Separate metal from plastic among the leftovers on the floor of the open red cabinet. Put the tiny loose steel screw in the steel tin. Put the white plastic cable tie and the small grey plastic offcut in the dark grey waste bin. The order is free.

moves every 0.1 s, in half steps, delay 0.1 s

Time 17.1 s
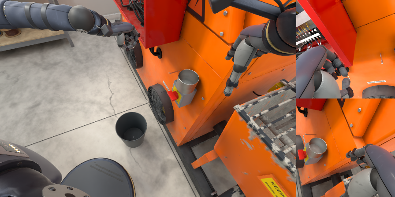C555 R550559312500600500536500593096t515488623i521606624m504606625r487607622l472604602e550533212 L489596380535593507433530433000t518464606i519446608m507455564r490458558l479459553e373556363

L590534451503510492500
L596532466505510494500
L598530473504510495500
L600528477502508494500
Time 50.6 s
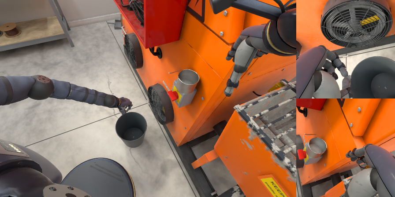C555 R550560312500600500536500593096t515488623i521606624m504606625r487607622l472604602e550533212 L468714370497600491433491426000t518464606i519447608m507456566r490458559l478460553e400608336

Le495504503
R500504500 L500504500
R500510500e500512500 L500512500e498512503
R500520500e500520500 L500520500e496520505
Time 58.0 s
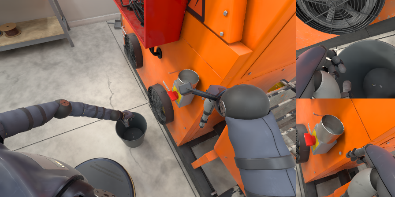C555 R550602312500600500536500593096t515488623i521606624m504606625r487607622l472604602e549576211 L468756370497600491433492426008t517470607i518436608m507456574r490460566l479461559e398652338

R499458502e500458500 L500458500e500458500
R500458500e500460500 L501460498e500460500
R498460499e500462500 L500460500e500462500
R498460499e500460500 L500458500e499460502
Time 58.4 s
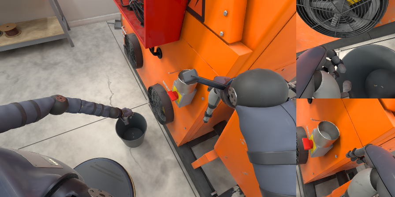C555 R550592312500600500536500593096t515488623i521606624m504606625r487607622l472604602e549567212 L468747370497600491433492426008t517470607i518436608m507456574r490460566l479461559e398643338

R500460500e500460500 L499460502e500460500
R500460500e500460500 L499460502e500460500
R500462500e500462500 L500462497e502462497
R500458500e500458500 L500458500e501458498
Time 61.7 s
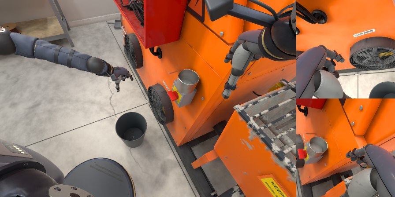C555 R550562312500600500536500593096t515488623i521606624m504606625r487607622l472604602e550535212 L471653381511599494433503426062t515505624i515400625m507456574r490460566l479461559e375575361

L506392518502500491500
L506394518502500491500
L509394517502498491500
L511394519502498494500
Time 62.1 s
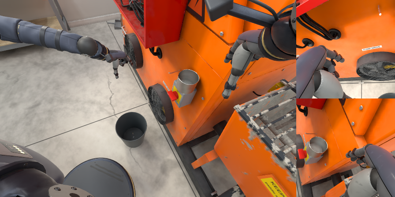C555 R550562312500600500536500593096t515488623i521606624m504606625r487607622l472604602e550535212 L473629385518598496434509426062t515505624i515401625m507456574r490460566l479461559e370563363

L512394520501498493500
L513394523502500491500
L520398529502500491500
L533408536498500493500
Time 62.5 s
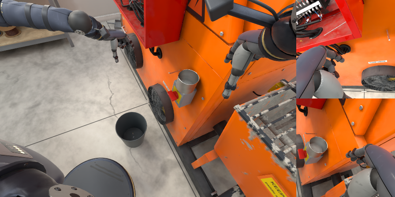C555 R550562312500600500536500593096t515488623i521606624m504606625r487607622l472604602e550535212 L476606390524597497435514425062t515505624i515401625m507456574r490460566l479461559e368552363

L556440545494502495500
L576470553492502497500
L577498551493502499500
L568512546494502501500
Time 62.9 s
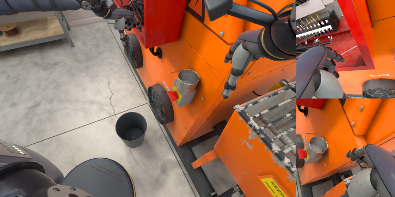C555 R550562312500600500536500593096t515488623i521606624m504606625r487607622l472604602e550535212 L487592399528596494435514425062t515505624i515401625m507456574r490460566l479461559e380548362

L551518533494502501500
L534514522497502500500
L516508512
hold
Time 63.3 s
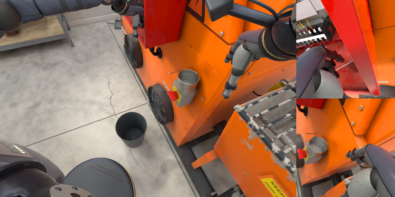C555 R550562312500600500536500593096t515488623i521606624m504606625r487607622l472604602e550535212 L499594406527596489434510426062t515505624i515401625m507456574r490460566l479461559e397553359

hold
hold
L505508497503498502500
L513514493503498505500
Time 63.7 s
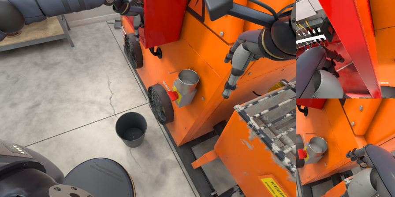C555 R550562312500600500536500593096t515488623i521606624m504606625r487607622l472604602e550535212 L499594407527596489434510426062t515505624i515401625m507456574r490460566l479461559e398553358

L515518491505498507500
L509520495
L505516497503498502500
L500512500
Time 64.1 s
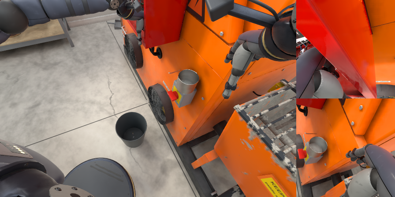C555 R550562312500600500536500593096t515488623i521606624m504606625r487607622l472604602e550535212 L502598405524597492434510425062t515505624i515401625m507456574r490460566l479461559e401553357

L500506500
hold
hold
L498500499
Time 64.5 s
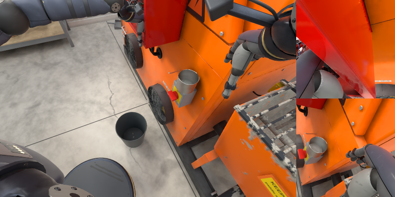C555 R550562312500600500536500593096t515488623i521606624m504606625r487607622l472604602e550535212 L502600406523597493435510425062t515505624i515401625m507456574r490460566l479461559e402554357

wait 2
L500502500
hold
L500502500
hold
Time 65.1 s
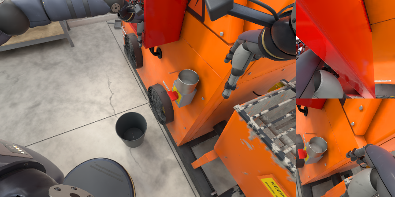C555 R550562312500600500536500593096t515488623i521606624m504606625r487607622l472604602e550535212 L502600406523597493435510425062t515505624i515400625m507456574r490460566l479461559e402554357

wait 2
L498502499
L496502499500502500500
L491502498500504500500i500501500
L487502497500504500500
L484500495498506499500
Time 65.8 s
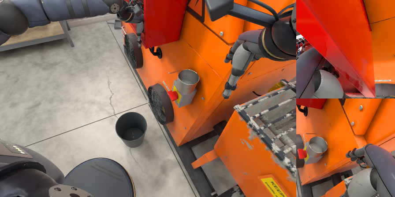C555 R550562312500600500536500593096t515488623i521606624m504606625r487607622l472604602e550535212 L501600405523597493434511426062t515505624i515400625m507456574r490460566l479461559e400554358

L482500493498508499500i500502501
L479500494497508500500
L479500494499508502500
L479502494500506500500
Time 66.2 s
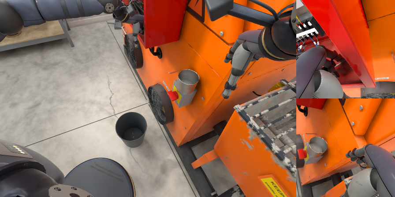C555 R550562312500600500536500593096t515488623i521606624m504606625r487607622l472604602e550535212 L497600404523597491430510429062t515505624i515400625m507456574r490460566l479461559e395554359

L483502496498506499500i500503500
L485502496498506499500
L490502497
L493500499499502502500
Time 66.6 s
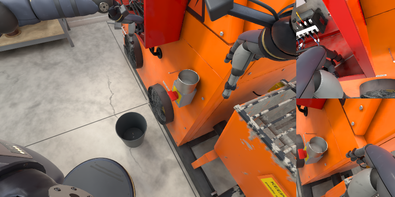C555 R550562312500600500536500593096t515488623i521606624m504606625r487607622l472604602e550535212 L494600403523597490427511433061t515505624i515401625m507456574r490460566l479461559e390555361

L497496500
L499490502497500500500i500501501
L500482503494498498500
L502476507492498497500i500499500
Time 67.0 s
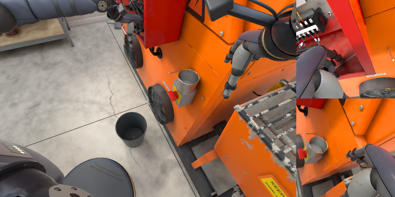C555 R550562312500600500536500593096t515488623i521606624m504606625r487607622l472604602e550535212 L493600403523597489426510433061t515505624i515402626m507456574r490460566l479461559e389555361

L504476508490498497500
L507478508490498497500
L503488505494498498500
hold
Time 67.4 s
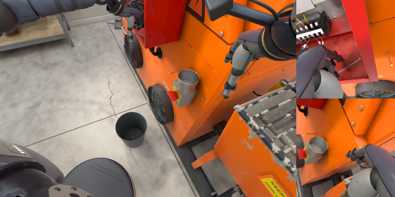C555 R550562312500600500536500593096t515488623i521606624m504606625r487607622l472604602e550535212 L494595404525595483427507431061t515505624i515401626m507456574r490460566l479461559e392554360

hold
hold
L500500500t500492500i500508500
L502498501t500489497i500512495
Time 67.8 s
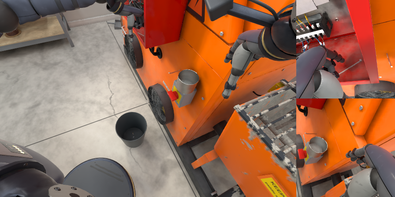C555 R550562312500600500536500593096t515488623i521606624m504606625r487607622l472604602e550535212 L494594404526595482428507431061t515505624i515401626m507456574r490460566l479461559e392554360

Lt500489494i500510494
L503500500t500490487i500511484
L503500500t501489485i501511486
L503500502t501488488i501510489
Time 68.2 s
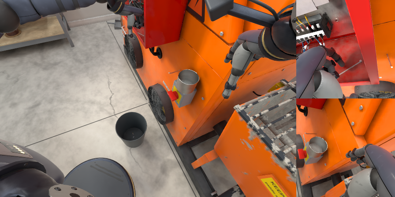C555 R550562312500600500536500593096t515488623i521606624m504606625r487607622l472604602e550535212 L494594405526595482428507431037t516490616i515419614m507456574r490460566l479461559e392554360

L503500502t501487493i501510496
L503502502500498500500i501510499
L503502502t501490499i501512500
L503502502499498502500i501505500
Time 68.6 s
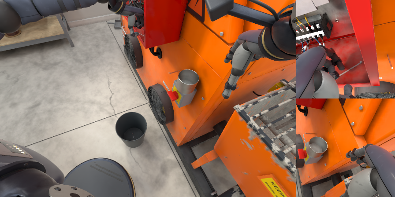C555 R550562312500600500536500593096t515488623i521606624m504606625r487607622l472604602e550535212 L495594405526595482428507431017t517476606i517432608m507456574r490460566l479461559e394554360

L506502502i501504500
L508500503500498500500i500501500
L508502503500498500500t499504500i500504499m500500499r500500499l500500499
L505502504500498500500t500501500i500501500m499500500r500500499l500499500
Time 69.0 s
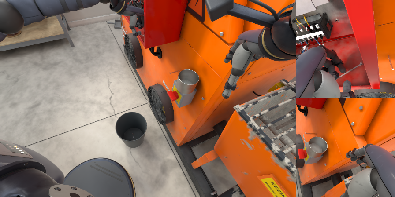C555 R550562312500600500536500593096t515488623i521606624m504606625r487607622l472604602e550535212 L496595406526595482429506430008t518470606i518437608m507456574r490460566l479461559e396554359

L505502504500498500500r500500499
L508502503500496500500t500496499i500502499m500500498r500500499l500500499
L508502503t500499500i499500500m500500501r500500501l500500501
L508502506497498500500t500498499i500502499m500500499r500500499l500500499
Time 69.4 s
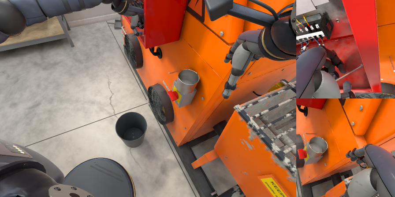C555 R550562312500600500536500593096t515488623i521606624m504606625r487607622l472604602e550535212 L498595407526595482431506428007t517470606i518439607m506456573r490460565l479461559e398554358

L508502506497498500500t500498501i500499501m500500501r500500501l500500501
L508502503t500498500i500501500r500499500l501500500
L508502503500496500500t500499501i500499501r500500501
L508502503
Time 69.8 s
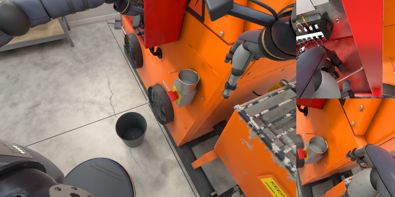C555 R550562312500600500536500593096t515488623i521606624m504606625r487607622l472604602e550535212 L500596408526595481432504427005t517468606i518439607m506456574r490459566l479461559e402555357

L508502503500498500500
L508504503500498500500
L506504505499496502500
L506504505
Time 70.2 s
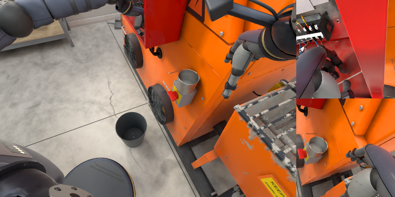C555 R550562312500600500536500593096t515488623i521606624m504606625r487607622l472604602e550535212 L501597409526595482433504426005t517468607i518438608m506456574r490460566l479461559e405555356

L508502503498498499500
L506502502
hold
hold
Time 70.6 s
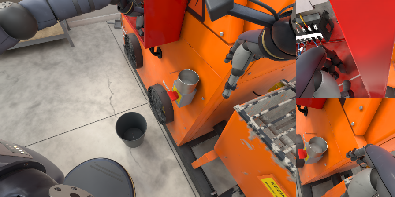C555 R550562312500600500536500593096t515488623i521606624m504606625r487607622l472604602e550535212 L503597409527594481434503425005t517468607i518438608m506456574r490460566l479461559e408556354

hold
L502500501502498504500
L506502499505498507500
L508502496507498508500
L507504495508498509500
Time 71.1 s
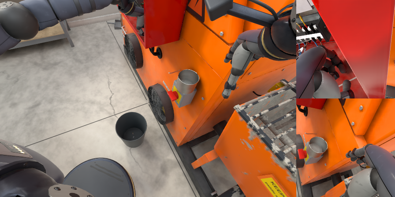C555 R550562312500600500536500593096t515488623i521606624m504606625r487607622l472604602e550535212 L503597409525595483435503424005t517468607i518438608m506456574r490460566l479461559e410555353

L508506496507500511500
L508506496507500511500
L508508496508498512500
L508510496508498512500
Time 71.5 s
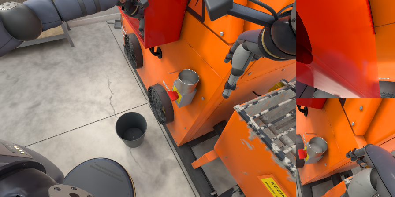C555 R550562312500600500536500593096t515488623i521606624m504606625r487607622l472604602e550535212 L505599409518598488435502424005t517468607i518438608m506456574r490460566l479461559e414554351

L508514496507498511500
L505516497507498508500
L504516498503498505500
L500514500
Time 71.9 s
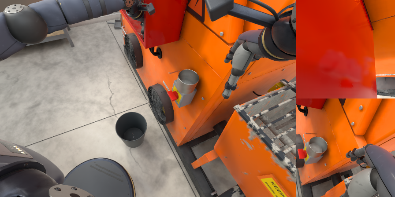C555 R550562312500600500536500593096t515488623i521606624m504606625r487607622l472604602e550535212 L506602408510599494436502423005t517468607i518438608m506456574r490460566l479461559e419554347

L500508500
hold
L500502500
hold
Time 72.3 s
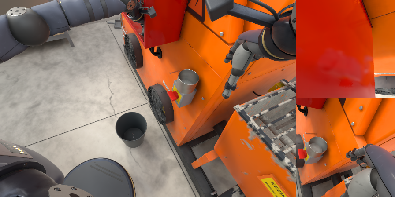C555 R550562312500600500536500593096t515488623i521606624m504606625r487607622l472604602e550535212 L506603408509599494437501423005t517468606i518438608m506456574r490460566l479461559e421555346

Lt500496500i500504500
Li500505500
Lt500496500i500505500
Li501505500
Li501505500
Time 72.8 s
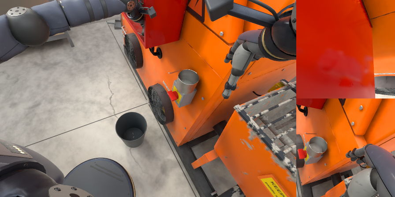C555 R550562312500600500536500593096t515488623i521606624m504606625r487607622l472604602e550535212 L506603408509599494437501423000t517464606i518443608m506456574r490460566l479461559e420555346

L500500500t500499500i501505500
Lt500498500i500504500
Lt500497500
Lt500496500
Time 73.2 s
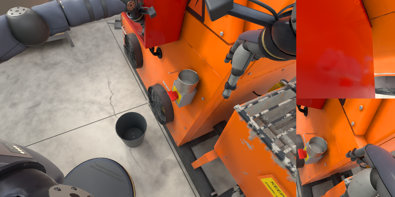C555 R550562312500600500536500593096t515488623i521606624m504606625r487607622l472604602e550535212 L506603408509599494437501423000t517462606i519448608m506456574r490460566l479461559e420555346

Lt500499499i500502499
Lt501497498i501504497m500500497r500500497l500500498
hold
L500502500t501496498i501505497m500500497r500500497l500500497
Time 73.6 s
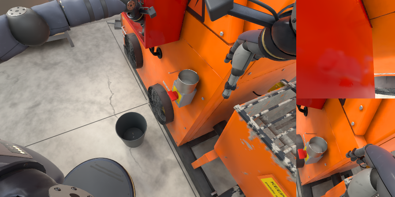C555 R550562312500600500536500593096t515488623i521606624m504606625r487607622l472604602e550535212 L506603408509599494437501423000t517462606i519448608m506456572r490460565l479461558e420555346

Lm500500497r500500497
Lm500500497r500500497l500500498
Lm500500497r500500497l500499498
hold
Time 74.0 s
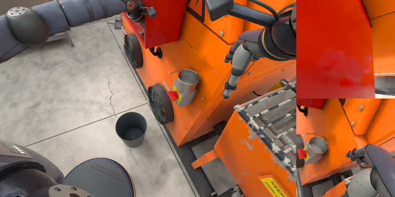C555 R550562312500600500536500593096t515488623i521606624m504606625r487607622l472604602e550535212 L506603408509599494437501423000t517462606i519448608m506456568r490460561l479460555e420555346

L500500500m500500497r500499498l500499498
L500494500
L498488499
L498480499503502500500m500499499r500499499l500499499
L497478500
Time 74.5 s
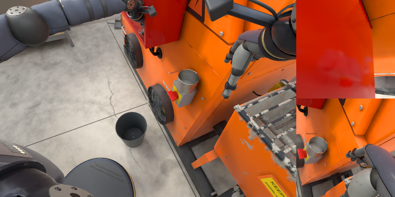C555 R550562312500600500536500593096t515488623i521606624m504606625r487607622l472604602e550535212 L506602408509599494437501423000t518463607i519449607m507456565r490459559l478459553e420554347

L496476499501500498500t500495497i500502500
L496476499501500498500
L497478500501502498500
L498484499501502498500
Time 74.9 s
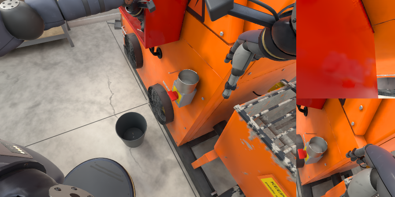C555 R550562312500600500536500593096t515488623i521606624m504606625r487607622l472604602e550535212 L506597408510599496436503423000t518463607i519450607m507455565r490458558l478458553e417552348

hold
hold
hold
L486492499
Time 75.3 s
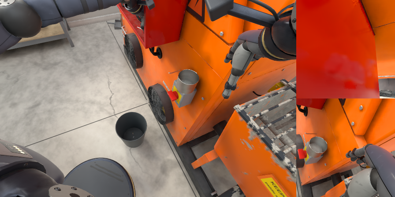C555 R550562312500600500536500593096t515488623i521606624m504606625r487607622l472604602e550535212 L506595408510599496435504424000t518463607i519450607m507455565r490458558l478458553e416550349

L473484496502500501500
L461480497
L454484494500502503500
L443490488499502504500
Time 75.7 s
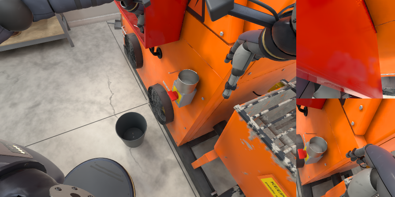C555 R550562312500600500536500593096t515488623i521606624m504606625r487607622l472604602e550535212 L501593407510599497435504424000t518463607i519450607m507455565r490458558l478458553e408547353

L433502478499502504500
L429522464499504504500
L430544450
L445568444498502503500
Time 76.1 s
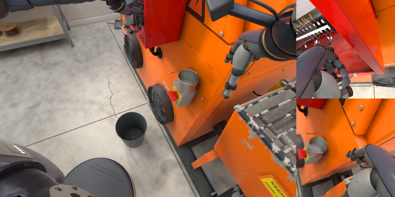C555 R550562312500600500536500593096t515488623i521606624m504606625r487607622l472604602e550535212 L487593403507600497434503425000t518463607i519450607m507455565r490458558l478458553e391544360

L462582442499502504500t500494496i500501500r499499499
L477592446499502504500
L483598451
L487602459498502503500
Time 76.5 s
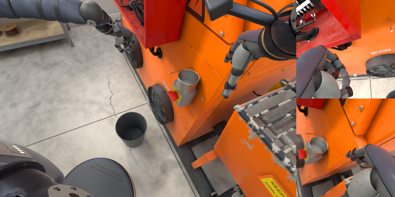C555 R550562312500600500536500593096t515488623i521606624m504606625r487607622l472604602e550535212 L477610391504600497433501426000t517463607i519450607m507455565r490458557l478458553e380548362

L489602466
L492606471498500503500
L497608472
L497608475499500502500
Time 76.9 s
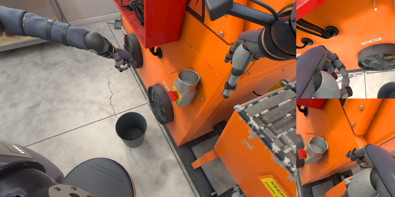C555 R550562312500600500536500593096t515488623i521606624m504606625r487607622l472604602e550535212 L475633382502600496433498426000t517462606i519448608m507455565r490458557l478458553e380559363

L496606479499500502500
L496606479499500502500i501504498
L499606479500500503500
L496608479500500503500
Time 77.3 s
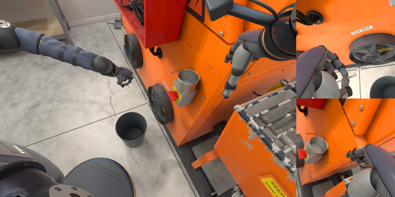C555 R550562312500600500536500593096t515488623i521606624m504606625r487607622l472604602e550535212 L474657377501600494433496426000t517461606i519448609m507455565r490458557l478458553e383573360

L497606478499500502500
L498606480499500502500t501499500i501505496
L498604480499500502500
L498604480499500502500
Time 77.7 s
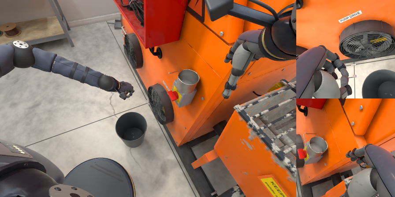C555 R550562312500600500536500593096t515488623i521606624m504606625r487607622l472604602e550535212 L474680373499600493433494426000t517459604i519448609m507455565r490458557l478458553e389588355

L498604480499500502500
L498600480499500502500
L498594480
L500578484
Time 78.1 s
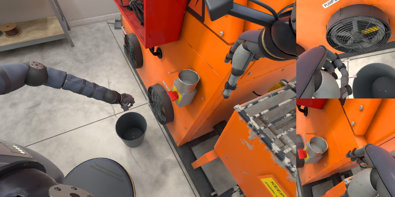C555 R550562312500600500536500593096t515488623i521606624m504606625r487607622l472604602e550535212 L473703368497600491433492427000t517459604i520448609m507455565r490458557l478458553e396602345

L499560489502500501500e529544444
L498534493e516528464
L497512498500500500500e504510488
L500500503e500502500
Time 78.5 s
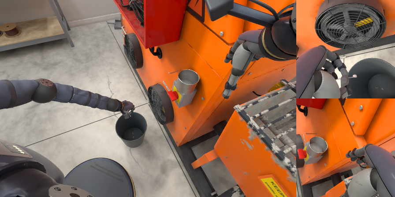C555 R550562312500600500536500593096t515488623i521606624m504606625r487607622l472604602e550535212 L473717365497600492433491427000t517459604i520448609m507455565r490458557l478458553e402612334

hold
hold
hold
R500504500 L500504500
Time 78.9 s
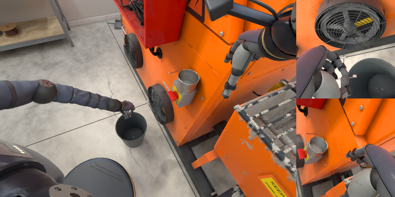C555 R550562312500600500536500593096t515488623i521606624m504606625r487607622l472604602e550535212 L473717365497600492432492427000t517459604i520448609m507455565r490458557l478458553e402612334

R500512500e500512500 L500512500e500512500
R500520500e500522500 L500520497e498522503
R500528500e500530500 L500528500e498530503
R500536500e500536500 L500536503e503536500
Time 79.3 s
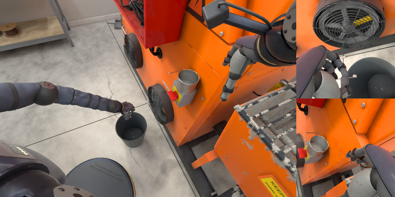C555 R550565312500600500536500593096t515488623i521606624m504606625r487607622l472604602e550538212 L473720365497600492432492427000t517459604i520448609m507455565r490458557l478458553e402614333

R498544499e500544500 L500546500e505544494
R500550500e503550500 L500550500e510548487
R500546500e500544500 L500546500e506544492
R500542500e500540500 L500542500e502540497
